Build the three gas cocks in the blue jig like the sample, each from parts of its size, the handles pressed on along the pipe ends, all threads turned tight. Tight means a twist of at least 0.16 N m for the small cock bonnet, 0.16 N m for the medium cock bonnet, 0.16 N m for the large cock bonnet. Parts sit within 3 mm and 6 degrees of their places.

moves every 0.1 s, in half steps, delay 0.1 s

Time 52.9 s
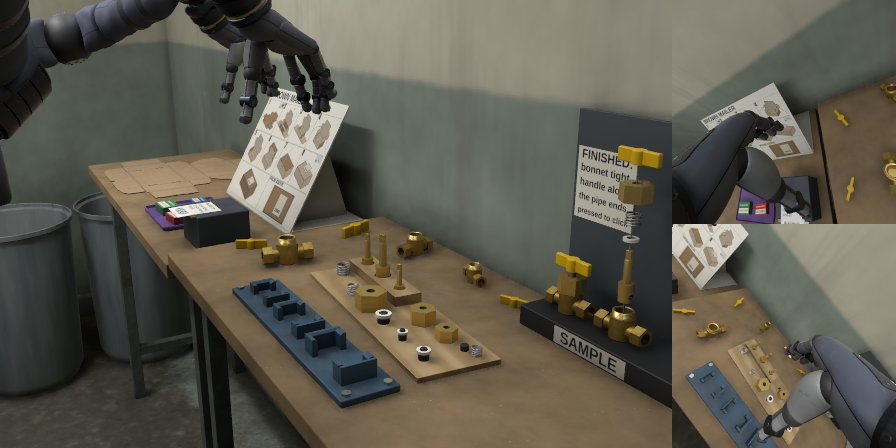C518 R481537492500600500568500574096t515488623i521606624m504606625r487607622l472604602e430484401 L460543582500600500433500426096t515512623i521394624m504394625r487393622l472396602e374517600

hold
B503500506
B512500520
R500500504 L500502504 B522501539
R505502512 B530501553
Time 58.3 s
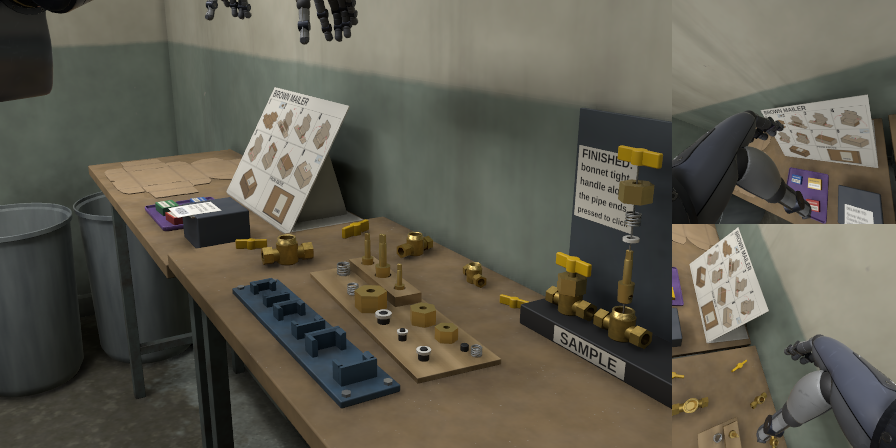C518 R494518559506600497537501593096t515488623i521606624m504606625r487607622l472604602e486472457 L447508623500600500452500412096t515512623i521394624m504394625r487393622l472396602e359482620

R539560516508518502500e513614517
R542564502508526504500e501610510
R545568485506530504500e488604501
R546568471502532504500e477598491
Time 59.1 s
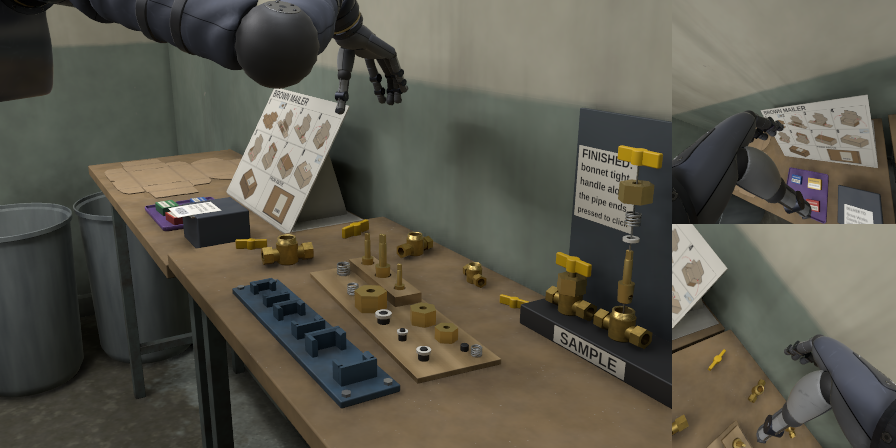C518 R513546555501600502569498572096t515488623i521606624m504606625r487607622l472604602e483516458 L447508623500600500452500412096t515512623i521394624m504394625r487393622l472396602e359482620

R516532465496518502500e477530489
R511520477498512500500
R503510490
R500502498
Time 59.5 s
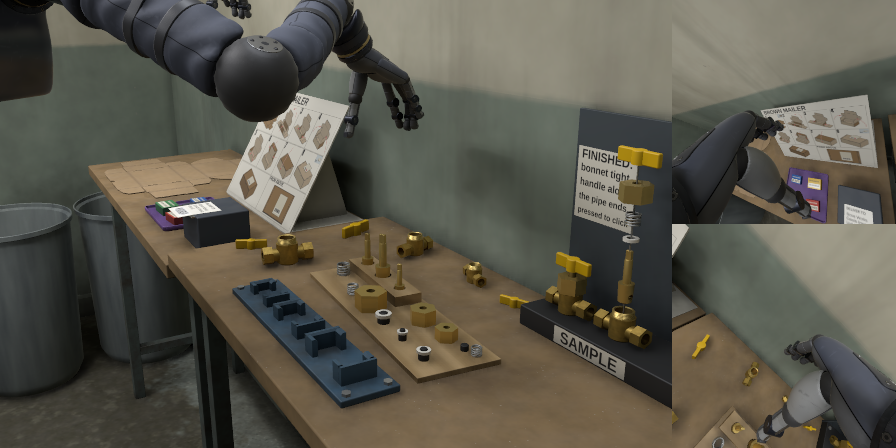C518 R517553547500600500579500562096t515488623i521606624m504606625r487607622l472604602e478524455 L447508623500600500452500412096t515512623i521394624m504394625r487393622l472396602e359482620

hold
hold
hold
hold
Ri501500500r500487501l500497502
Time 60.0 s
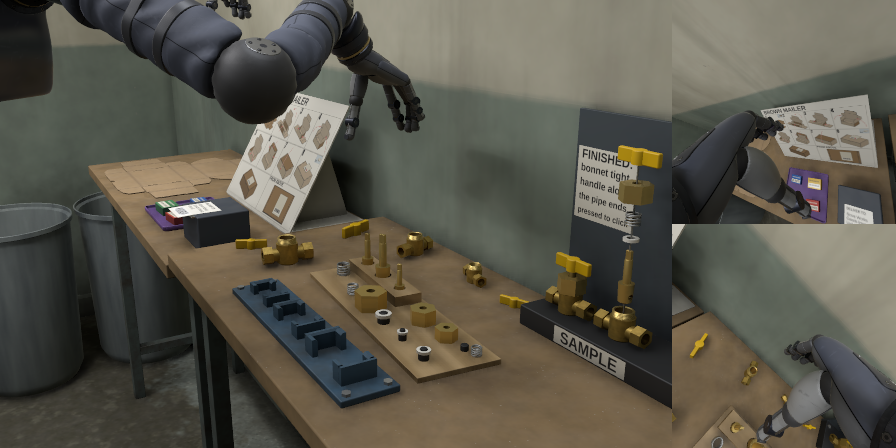C518 R517554547500600500579500561096t515488623i521606624m504606625r487607622l472604602e478524455 L447508623500600500452500412096t515512623i521394624m504394625r487393622l472396602e359482620

Ri502500500m501500500r500460494l502476507
Ri502500500m502500500r502439468l506444494
Rm502500500r503449451l507439465
Rr502476453l504462454
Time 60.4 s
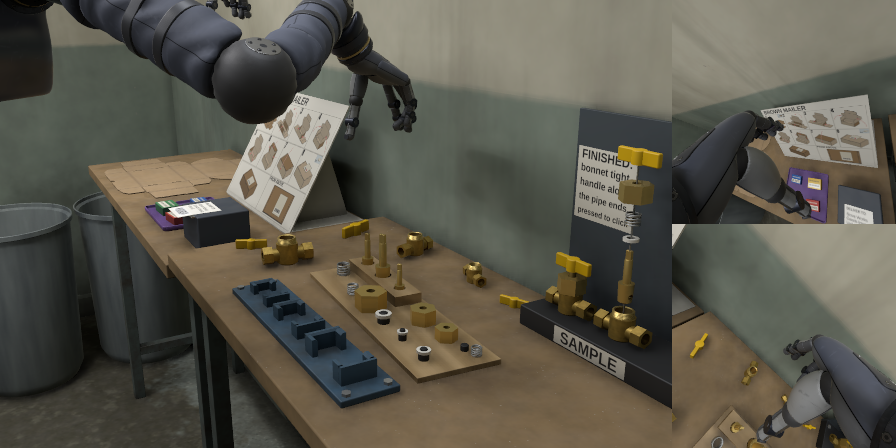C518 R517554547500600500579500561096t515488623i523605624m505606625r487564614l474576609e478524455 L447508623500600500452500412096t515512623i521394624m504394625r487393622l472396602e359482620

Rr501495474l501490464
Rl500500488
Rt500501501i501497501m500498500r500500497l501501495
R500482500t500510501i501487501m500490500
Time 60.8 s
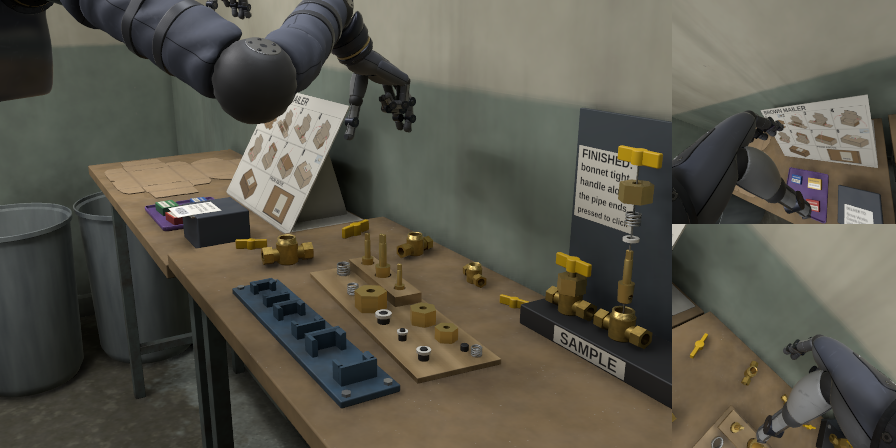C518 R517554547500600500579500561096t515488623i523605624m506606625r490540567l478538562e478524455 L447508623500600500452500412096t515512623i521394624m504394625r487393622l472396602e359482620

R500458500t500512501i500485501m500488500
R502436498t500515501i500488500m500488500
R506420496500502500500t500513500i500490500m500488500
R521434487500508500500t500513500i500489500m500488500
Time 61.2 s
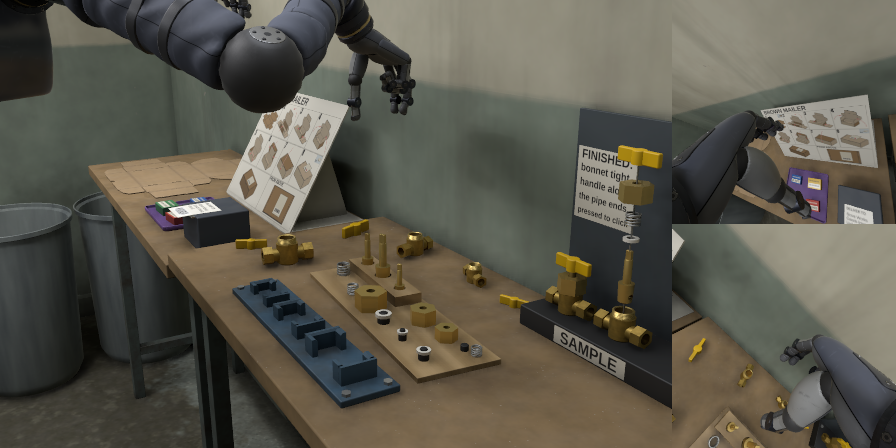C518 R517544546500600500580499561074t515502624i524590626m506593625r490540566l479539560e480521456 L447508623500600500452500412096t515512623i521394624m504394625r487393622l472396602e359482620

R541464476500516502500t500513500i500489500m500488500
R552512469500518502500t500512500i500489500m500488500
R552560469500516500500i500495500m500495500
R548586469498516498500t500502500i500496500m500495500
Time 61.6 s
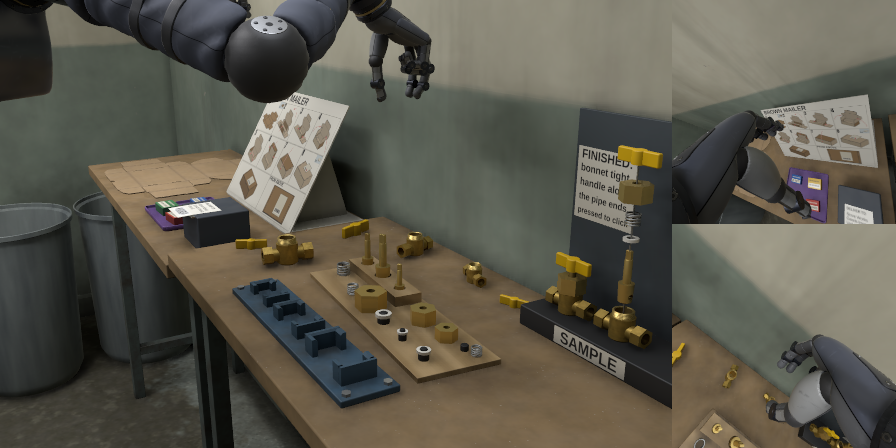C518 R525538542500600501585500553047t515516624i524577626m506579625r490540566l479539560e481518457 L447508623500600500452500412096t515512623i521394624m504394625r487393622l472396602e359482620

R545592473498516498500t500498500m500499500e479530491
R541594476500516500500t500506499i500494499m500495499r500500499l500500499e482526495
R541592474500516500500t499500500i500499500m500499500r500500501
R543592474500514498500t500511498i499495499m500494499r500500499l500501499
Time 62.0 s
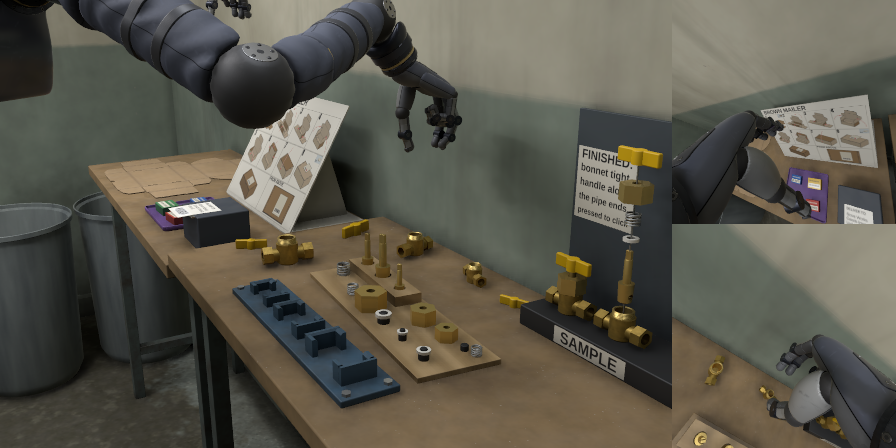C518 R536561536499600500591501541037t515521624i524571625m506574625r490540565l479539560e477525455 L447508623500600500452500412096t515512623i521394624m504394625r487393622l472396602e359482620

R543592474500514498500t500499500i500502500m500500501r500500501l501500500
R543592474500514498500i500502500
R543592476500516500500t500495501m500502500l500500501
R541590476502516500500
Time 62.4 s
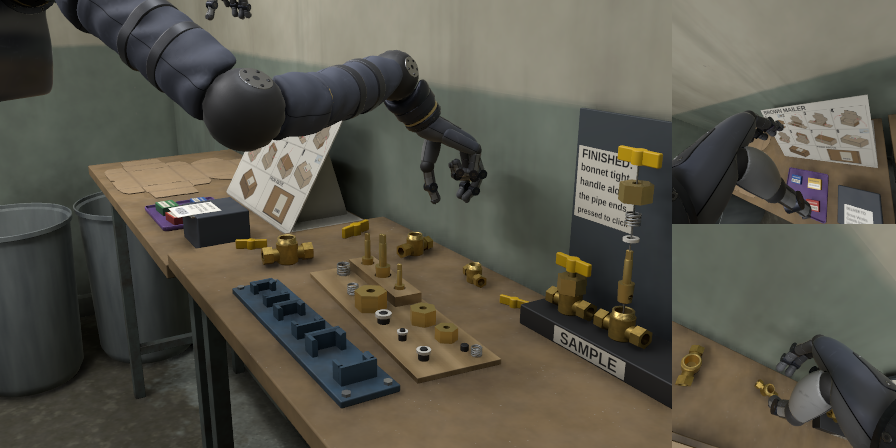C518 R546581530500600500595501531036t515522624i524572625m506573626r490540566l479539559e474532458 L447508623500600500452500412096t515512623i521394624m504394625r487393622l472396602e359482620

R541586476502514498500
R533572480500512498500
R523552487500508498500
R514530493500504498500
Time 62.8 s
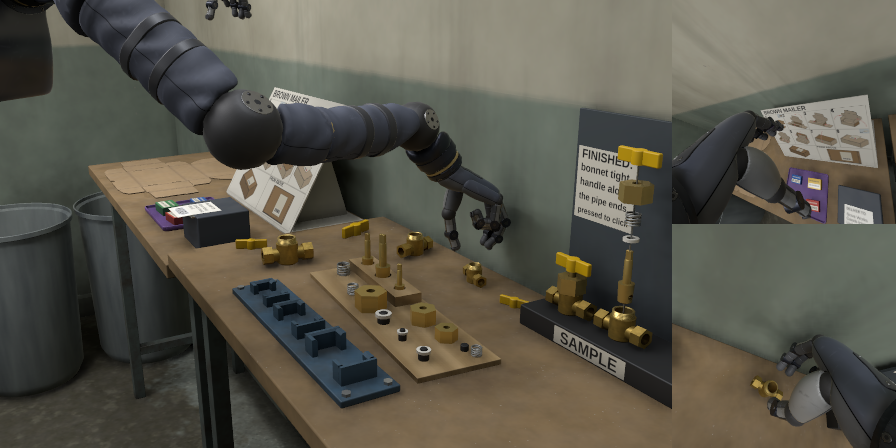C518 R554598525500600500598500521038t515520624i524573625m506573625r490540566l478539560e472539464 L447508623500600500452500412096t515512623i521394624m504394625r487393622l472396602e359482620

L498500500
hold
hold
hold
